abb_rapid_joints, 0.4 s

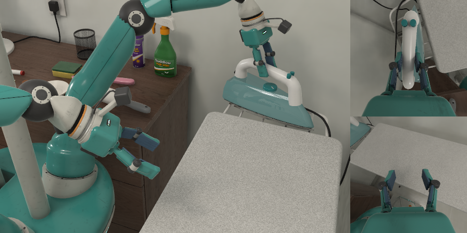R joints -50 -7 125 123 -36 57, 403 -7 1042, 74 34 -59, 41 -91 -1, 65. L joints 24 20 55 -7 76 127, 530 496 1002, 39 -2 -92, -38 -91 -15, 29. Torso joints 373. Camera 651 -506 1544, -30 75 -59, 93 37 0
T_ROB_R: MoveAbsJ [-50.0,-6.6,124.9,123.1,-35.7,57.0], vmax, fine, tool0;
T_ROB_R: g_MoveTo 65.1;
T_ROB_L: MoveAbsJ [24.4,20.0,55.3,-6.7,75.8,127.0], vmax, fine, tool0;
T_ROB_L: g_MoveTo 28.8;
Set_torso [372.7];

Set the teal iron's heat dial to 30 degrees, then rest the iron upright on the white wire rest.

T_ROB_R: MoveAbsJ [-50.1,-6.7,125.1,123.0,-35.7,57.1], vmax, fine, tool0;
T_ROB_L: MoveAbsJ [24.8,19.0,58.4,-6.3,73.5,126.9], vmax, fine, tool0;
T_ROB_L: g_MoveTo 0.0;
